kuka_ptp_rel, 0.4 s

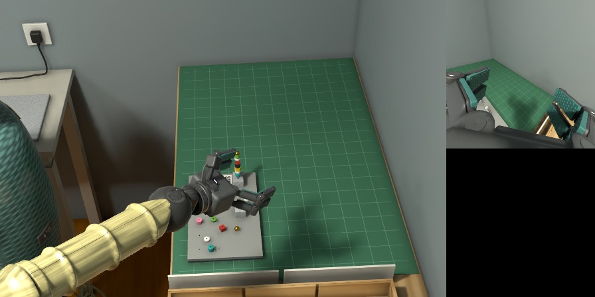R joints 134 36 60 120 48 7 86, 688 120 340, 43 85 -31, 85 -49 -19, 112. Torso joints 492. Camera 993 -807 1315, -27 69 -67, 94 33 -4

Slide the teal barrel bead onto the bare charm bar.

PTP_REL {A1 -3.04, A2 -7.72, A3 6.44, A4 2.33, A5 5.61, A6 19.64, A7 4.35}
GRIP(112.0)
